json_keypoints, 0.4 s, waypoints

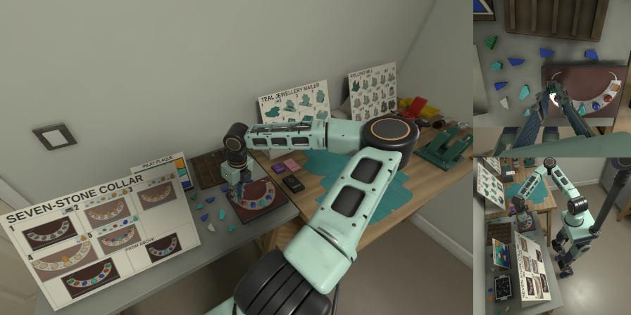R 408 -135 913, 0 -1 -100, 25 -97 1, 16. Base. Head -29 43. Camera -7 95 1557, 64 -35 -68, -48 -88 0
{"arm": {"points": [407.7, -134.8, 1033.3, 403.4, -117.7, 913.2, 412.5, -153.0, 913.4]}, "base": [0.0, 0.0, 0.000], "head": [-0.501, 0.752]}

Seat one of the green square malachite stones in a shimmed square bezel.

{"arm": {"points": [405.8, -134.9, 1028.7, 401.8, -116.3, 908.5, 412.0, -155.6, 908.9]}, "base": [-0.1, 0.0, 0.000]}
